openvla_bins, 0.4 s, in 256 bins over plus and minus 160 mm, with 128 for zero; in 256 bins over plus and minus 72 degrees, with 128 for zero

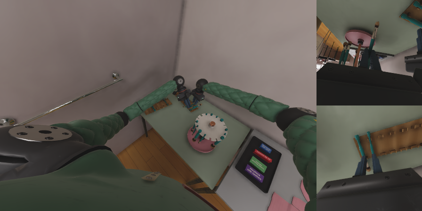R 337 -29 974, 0 64 77, -46 -68 57, 18. L 240 5 827, 43 88 20, 79 -48 38, 8. Base. Camera 1564, 0 -64 -77

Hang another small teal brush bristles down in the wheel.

125 126 136 128 127 126 41 127 174 83 89 147 96 12 128 128 128
